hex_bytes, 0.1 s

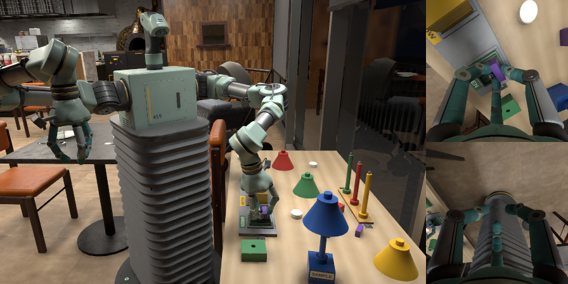R -353 270 716, 0 100 0, -67 0 74, 33, tips 0 -25 147, 21 13 147, -21 12 147. L 140 503 813, 24 97 8, 97 -23 -9, 18, tips 0 16 148, 15 -9 147, -14 -10 147. Base. Camera 559, -1 32 95, 100 3 0

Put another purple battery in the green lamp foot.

800800800800800800C3F80080080080080080080080080080380880287C8057FFFB4800800800800800800800800800800800800
